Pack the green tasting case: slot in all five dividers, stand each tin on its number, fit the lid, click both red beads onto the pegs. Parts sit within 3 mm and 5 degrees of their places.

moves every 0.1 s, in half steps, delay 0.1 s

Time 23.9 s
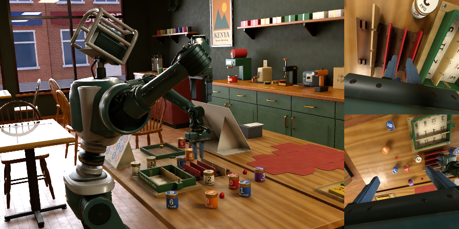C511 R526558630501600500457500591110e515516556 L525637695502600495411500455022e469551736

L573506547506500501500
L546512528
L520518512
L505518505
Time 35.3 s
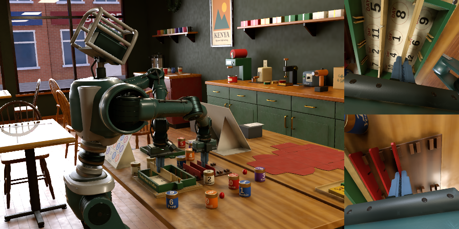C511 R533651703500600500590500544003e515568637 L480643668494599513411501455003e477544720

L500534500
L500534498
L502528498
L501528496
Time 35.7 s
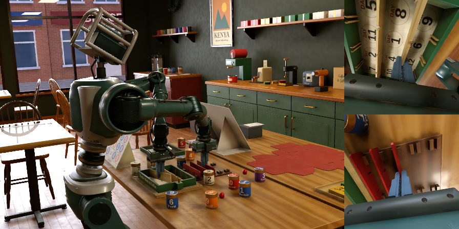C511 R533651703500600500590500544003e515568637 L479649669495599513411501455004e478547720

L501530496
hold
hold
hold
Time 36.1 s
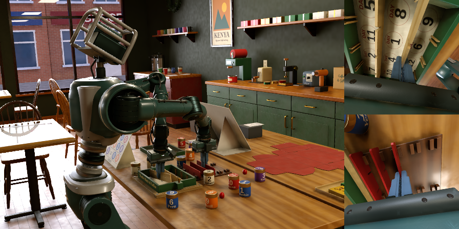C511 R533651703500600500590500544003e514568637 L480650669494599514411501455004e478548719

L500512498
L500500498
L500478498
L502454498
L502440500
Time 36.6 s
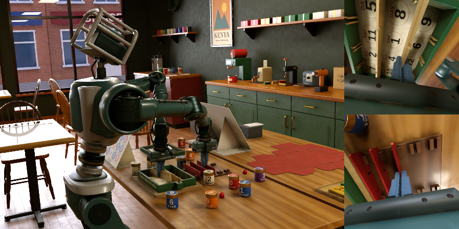C511 R533651703500600500590500544003e515568637 L480647668494599513411501455003e478547720

L500442502e487456506
L500458500
L500474500
hold
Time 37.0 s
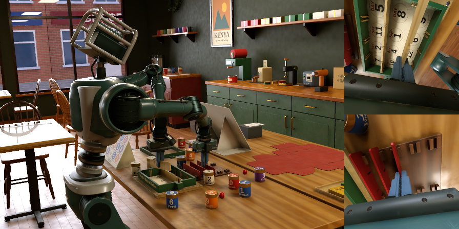C511 R533651703500600500590500544003e515568637 L480636668495599513411501455003e475539722

L500498500
hold
hold
L500514500513500508500
L502528500526500515500
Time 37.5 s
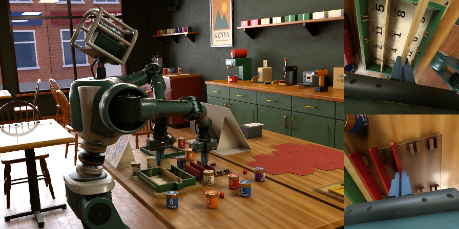C511 R533651703500600500590500544003e515568637 L480636668494599513411501455003e475538722

L502526498524500513500
L502514500513500508500
L500506502506500503500
hold
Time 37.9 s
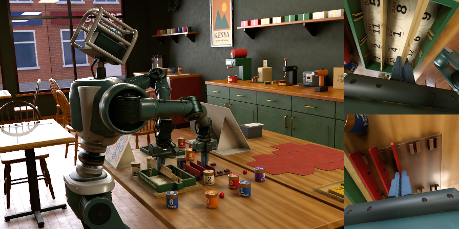C511 R534651703500600500590500544003e514568637 L480640668485595527411499455003e480542712

L500502500
hold
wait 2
L498504502
L495508505502502500500
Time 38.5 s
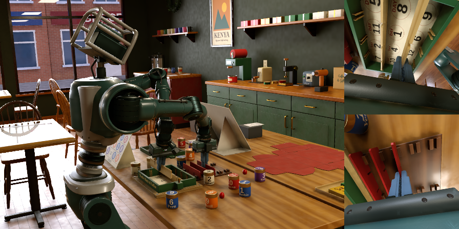C511 R533651703500600500590500544003e515568637 L480641668485595528411500455003e480543711

L496514502
L498518500
L500520500
L500524500
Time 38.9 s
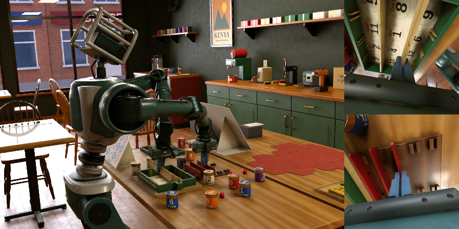C511 R533651703500600500590500544003e514568637 L479643669486594529410500456003e481544711

L500528500
L500532500
L500530500
L500526500e502528502
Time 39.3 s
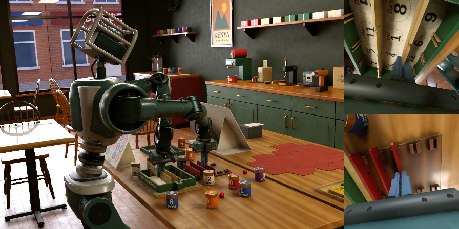C511 R533651703500600500590500544003e515568637 L479649669486594530410500456003e482549709

L500516500e499528510
L500508500e498524512
Le499512506
L500502500
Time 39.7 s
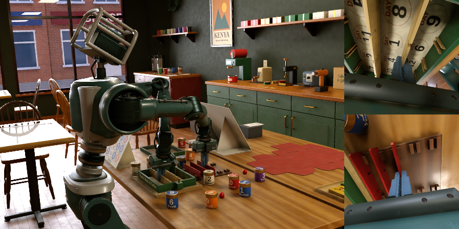C511 R533651703500600500590500544003e515568636 L479653669486594529410500456003e482554711

hold
hold
hold
L500502500
L500506500
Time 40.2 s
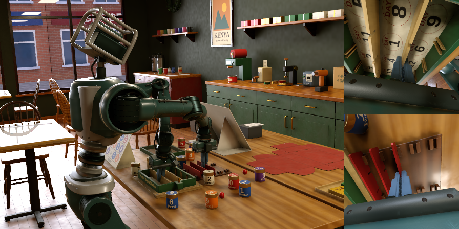C511 R533651703500600500590500544003e514568637 L479654669486594530410500456003e482555711

L500510500
R500500500 L500500500
hold
hold
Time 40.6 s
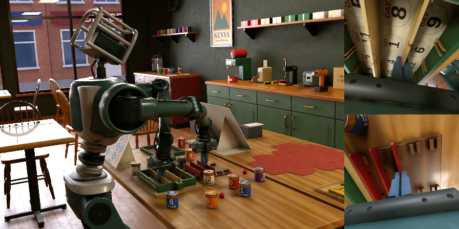C511 R533651703500600500590500544003e514568637 L479654669486595529410500456003e482555711

hold
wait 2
L500500500500500500513
hold
hold
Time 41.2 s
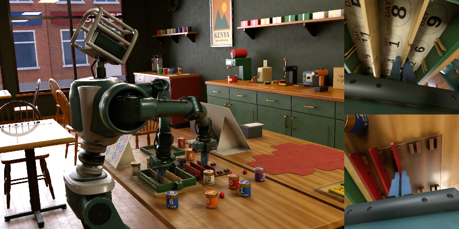C511 R533651703500600500590500544003e515568637 L479654669486594530410500456007e482555711

hold
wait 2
R500478500
R500456498500502500500
R503440492500512500500
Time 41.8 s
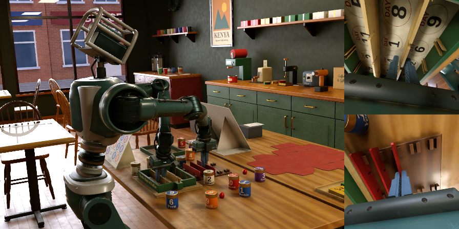C511 R533650703500600500590500544003e515567636 L479654669486594530410500456016e482555711

R504438483500524500500
R506444471498532500500
R508454457498536500500
R511470442500536502500
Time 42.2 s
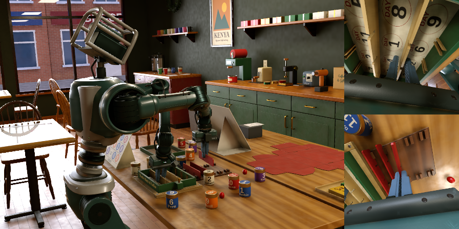C511 R534637700500600500595500530003e520556631 L479654669486594530410500456016e482555711

R512484436500536502500 L500496500
R512494434498536500500 L502478500
R512498434498536500500 L500456502500500498506
R509500432498536500500 L501432508498500498500
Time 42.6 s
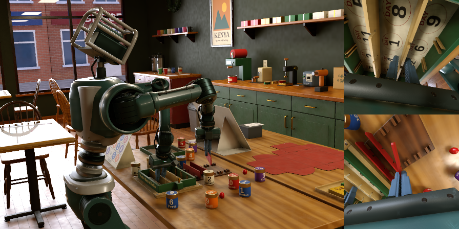C511 R537633687500600500600500503003e526548618 L479652669486594529410500456016e482554711

R505500433500536500500e513468448 L502418518496500499500
R497500434498536500500e510468450 L504432548494498497500
R488498435498536502500e509476448 L506458576491498495500
R474500441498536500500e509486446 L508482594489500495500
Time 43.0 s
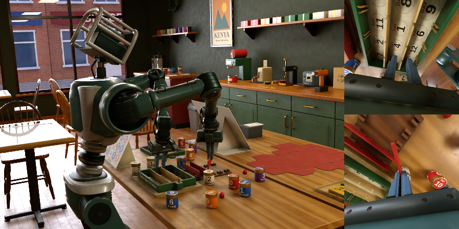C511 R538633674500600500598500479003e530542607 L480638672487595527410501456022e476542721

R461500449498536500500e508490451 L511494599489500495500
R448498460500536500500 L521500598489500495500
R440498471500536500500 L534502590489500495500
R435500482498536502500 L560502571489500493500
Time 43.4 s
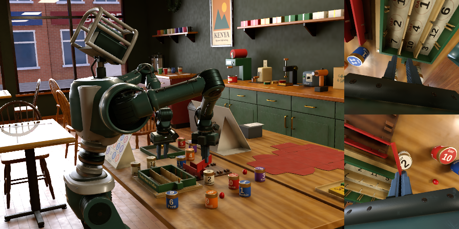C511 R530633661500600500587500450003e531538597 L483635695491598518411500455022e462538741

R434502490498536502500 L583502546489500493500
R433500497498536500500 L596500512489500495500
R433500499498538500500 L601500485489500495500
R432500501498538500500 L601500467489500493500e545520462
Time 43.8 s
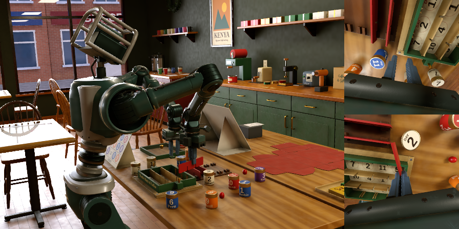C511 R515633659500600500570500429003e529534599 L499635705495599510411500455022e457542746

R434502503500536502500 L598504461489498493500
R434510503500532502500e485488540 L590510460491498493500
R440516502500526500500 L574520466493500495500
R460522499498516500500 L544526480
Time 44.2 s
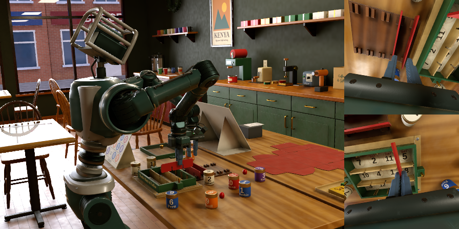C511 R501634659500600500549500413003e526531607 L520636698499600502411500454022e467547738

R484526500 L517526492
R496524501 L504522498500500498500
R498518500 L500516500
R500508500 L498510500
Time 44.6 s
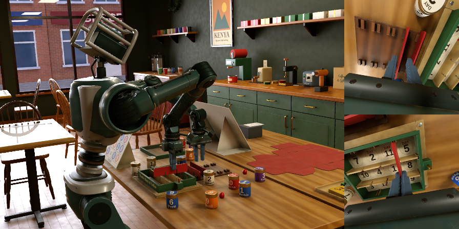C511 R495639659499600500543500410003e525533613 L526641695500600500411500454022e471552734

hold
hold
hold
hold
R500504502502498500500 L500514500
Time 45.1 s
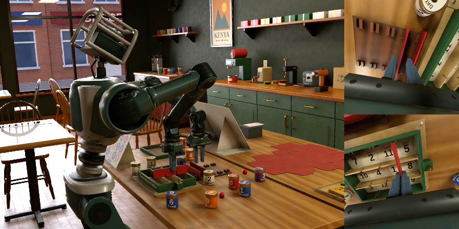C511 R495640659500600500543500410003e525534613 L526642695501600500411501454022e471553734

R501510504 L502528500
R498514502 L502538500500500502500
R498518502 L500536500
R500520500 L500528500
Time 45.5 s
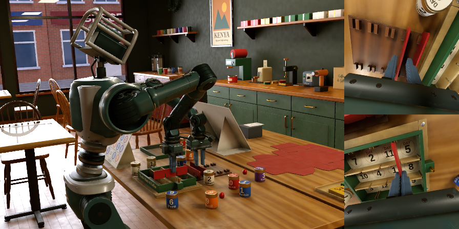C511 R495642660500600500544501410003e526535614 L526647695500600500411500454022e472556732

R500524500e508526499 L500518500
R500528500e512544496
R500532500e515552490
R500530500e511546493
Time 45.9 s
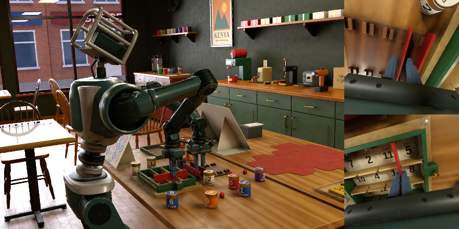C511 R495647660500600500544500410003e527541614 L526651695500600500411500454022e472559732

R500526500e507536495
R500516502e502520502
R500508500e500510502
R500506500
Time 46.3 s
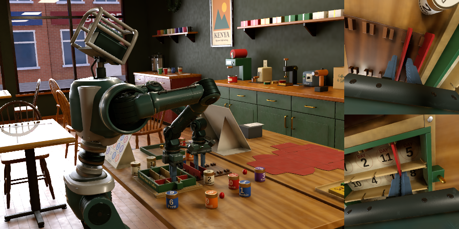C511 R495652660500600500544500410003e529549613 L526651695500600500411500454022e472559732

hold
R500504500
hold
R500500500500500500500
hold
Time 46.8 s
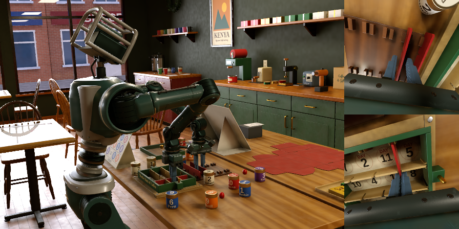C511 R495652660501600501544500410003e529549613 L526651695500600500411500454022e472559732

hold
hold
R500500500500500500513 L500500500500500500478
hold
hold
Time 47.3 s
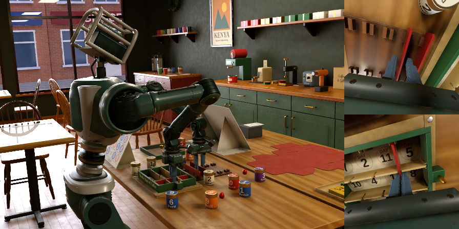C511 R495652660501600501544500410007e529549613 L526651695500600500411500454020e472559732

hold
hold
hold
R500478500500500502500
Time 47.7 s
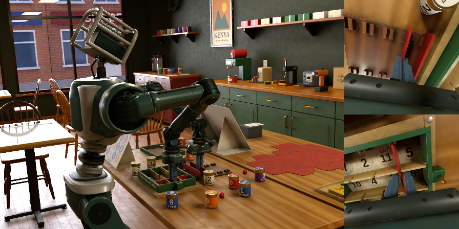C511 R495652660501600501544500410016e529549613 L526651695500600500411500454003e472559732

R500458500500498502506
R502448498500492500500
R504450498498486500500
R509456495500476500500
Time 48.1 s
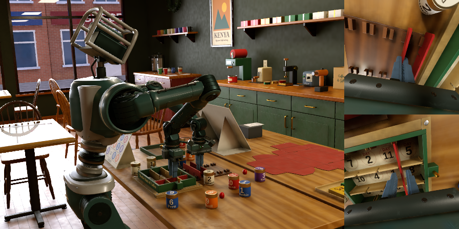C511 R495645660500600501546501411022e529544610 L526651695500600500411500454003e472559732

R511462493500466500500 L500498500
R515468488500462500500 L500480500
R521472487500464500500 L500460500
R522476485500464500500e502480469 L498452498500490500500
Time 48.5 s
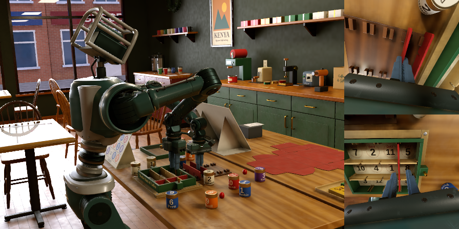C511 R497637658500600501562500422022e529538605 L526651695500600500411500454003e472558732

R524480483500462500500e502482467 L494456497500480500500
R526484481500462500500e504490465 L487462494500472500500
R530486480500462500500e503492463 L483470490500466500500
R530488480500462500500 L478476487500464500500
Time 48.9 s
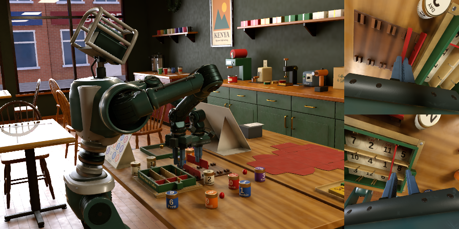C511 R503632654500600500583500445022e530535598 L524640694500600500418500443003e470552734

R530490480500464500500 L476482485500462502500
R529492478500464500500 L472486484500462502500
R531496478502462500500 L469490482500464500500
R531496478502462500500 L469494482500464500500
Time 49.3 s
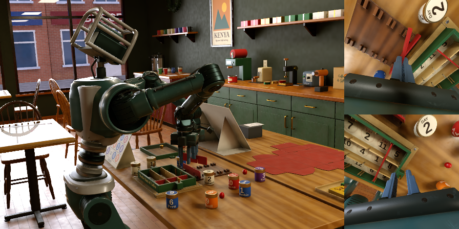C511 R509629650500600500595500470022e530534590 L519636691500600500437500423003e469547735

R532496480500462500500 L471496482500464500500
R532498480500462498500 L469498482500464502500
R529500478500462498500 L469498482500464502500e499482496
R529500478500464500500e502514466 L469500482500464500500
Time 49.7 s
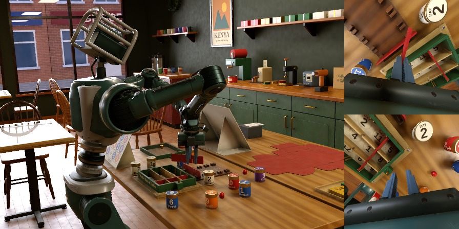C511 R516629645500600500600500498022e531535582 L512635687500600500460500408003e468544735

R532500480502464500500e503524457 L469500480500464500500
R532500480502462500500 L469500480500462500500
R531500478500462500500 L469500482500462500500
R533502478500468498500 L470500484500464500500
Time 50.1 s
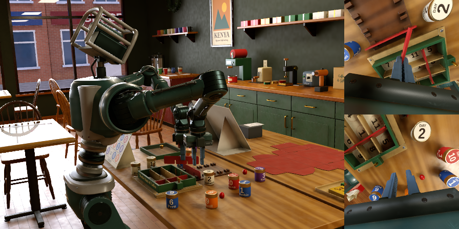C511 R523629640500600500597500526022e531539574 L506635683500600500487500401003e468540734

R533504478500474498500 L469500482500464502500
R526510483500484500500 L469500482500462502500
R517518488e500518488 L469500482500462500500
R507518495e503524492 L469500482500464500500
